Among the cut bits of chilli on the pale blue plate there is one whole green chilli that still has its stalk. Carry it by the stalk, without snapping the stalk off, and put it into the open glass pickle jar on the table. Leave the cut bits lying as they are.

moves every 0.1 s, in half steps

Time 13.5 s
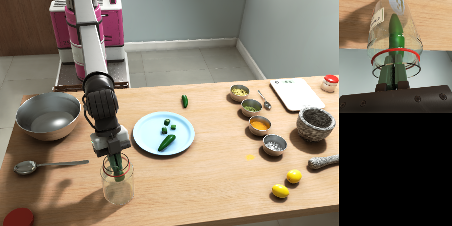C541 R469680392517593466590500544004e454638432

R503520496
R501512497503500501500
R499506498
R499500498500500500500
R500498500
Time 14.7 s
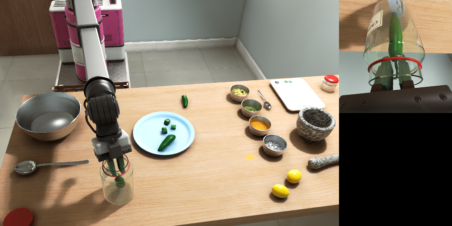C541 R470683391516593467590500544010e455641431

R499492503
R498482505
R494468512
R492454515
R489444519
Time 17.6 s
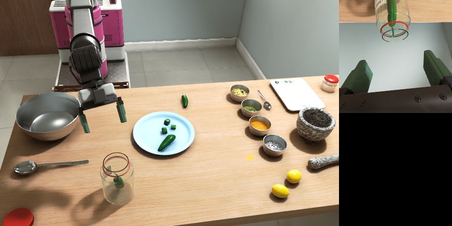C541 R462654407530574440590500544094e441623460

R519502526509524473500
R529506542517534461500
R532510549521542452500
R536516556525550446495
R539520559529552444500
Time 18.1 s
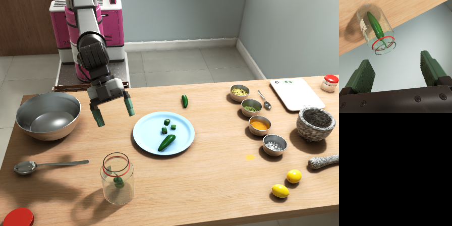C541 R469657418537572441592462510084e444627470

R541524558532552442495
R540528556534552442500
R537532555537552443495
R537534553538552444500
R537538549540552445495
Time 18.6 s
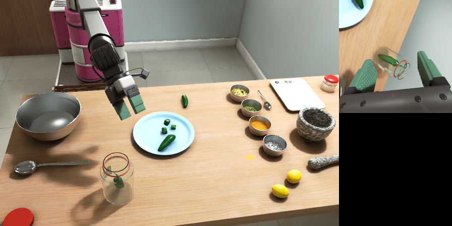C541 R479665433546570445554429455074e449635483

R536540547540550445500
R534542544543550446495
R531544541544550448500
R529548537545550450495
R527548534547550449500
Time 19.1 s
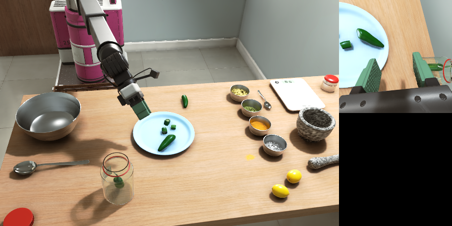C541 R488677445554567449491445417059e453648492

R526548527549550450495
R525550524548548453500
R522546518545544459495
R519546513537536467500
R517548507524520482495
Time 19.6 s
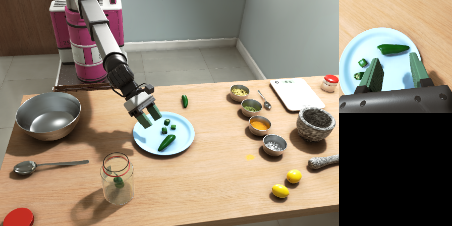C541 R494690451560565454443494418049e456660496

R515548504511506495500
R512540501504500500495
R508530498503498501500
R503516496501498502495
R499504498
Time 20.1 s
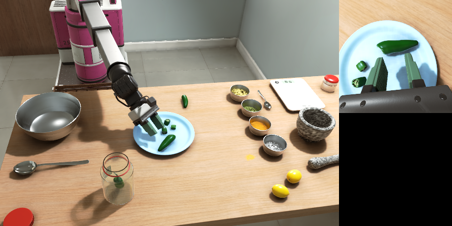C541 R497700451560567456441500419034e459669495

R498498501500500500495
R498496501
R497496499500500500495
hold
R499498498500500500495
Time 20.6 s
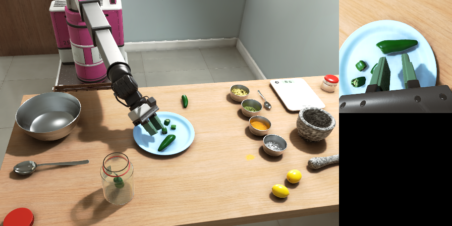C541 R497700451560567456441500419024e459669495

R499496498
R497496499500500500495
hold
R498498501500500500496
R500498500
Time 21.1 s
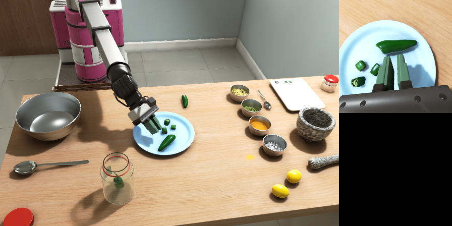C541 R497699451560567456441500419010e459668495

R500498500500500500497
hold
R499498498500500500509
R505506496
R511518490
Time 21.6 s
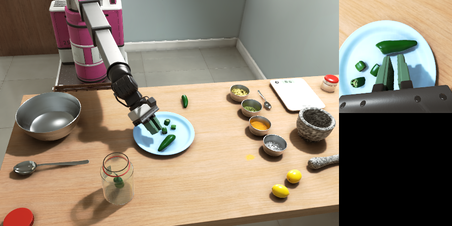C541 R497700450560567456441500419014e459669495

R514524487
R513522485
R512516488
R511510490
R509502491
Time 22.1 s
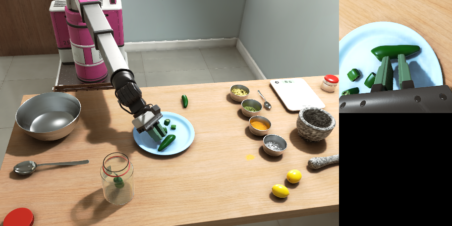C541 R501705447560567456441500419014e462674491

R509498491
R512494492
R514490491
R513490490
R511490490
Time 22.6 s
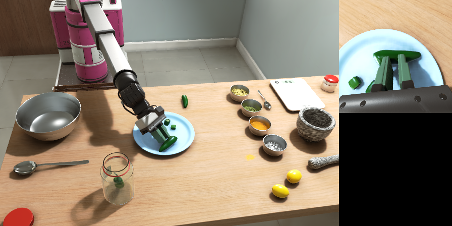C541 R504704445560567456441500419014e466673489

R512490492
R512490492
R509492491
R507492492
R505494496
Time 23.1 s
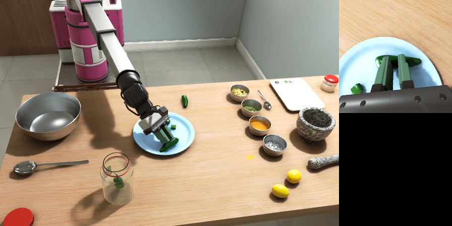C541 R507702443560567456441500419014e468671487

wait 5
R500498500
hold
hold
hold
R495492503
R492486506
R487476510
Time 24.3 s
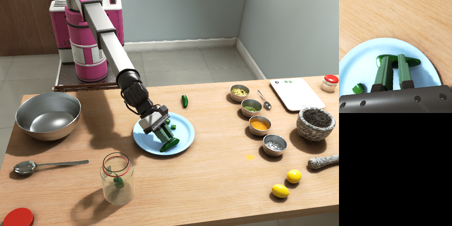C541 R507701443560567456441500419014e468670487

R484466512
R480456514
R480456514
R486472509
hold
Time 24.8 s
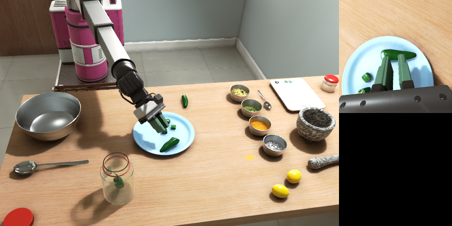C541 R502692446560567456441500419014e464662490

R500496500
hold
hold
hold
R493476503499504498540
R485452510499508498540
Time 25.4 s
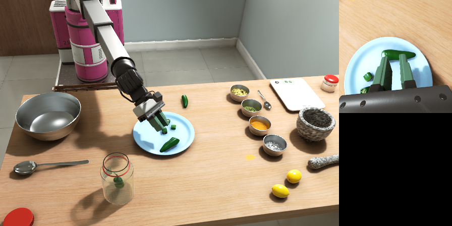C541 R502689447560566455440500420034e464661491

R477432513499512498540
R475426517499514498540
R473430517496512497540
R473436517496510497500
R476450514499510498500
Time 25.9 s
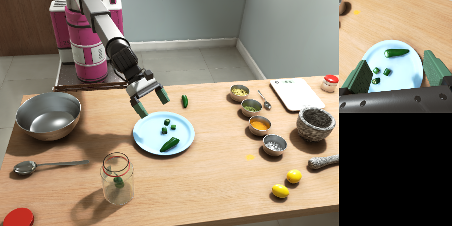C541 R495672451556565448432500427094e459646499

R479458512499508498500
R488476508
hold
hold
hold
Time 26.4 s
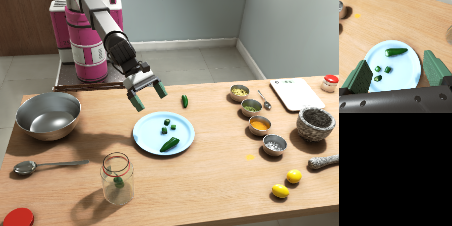C541 R493668453555564446430500429094e458641501

hold
hold
hold
hold
hold
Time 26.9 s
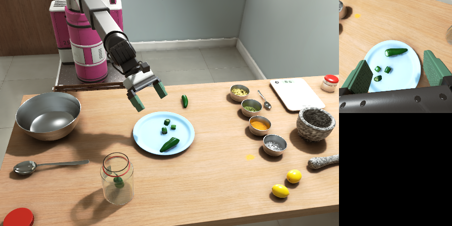C541 R493668453555564446430500429094e458641501

done
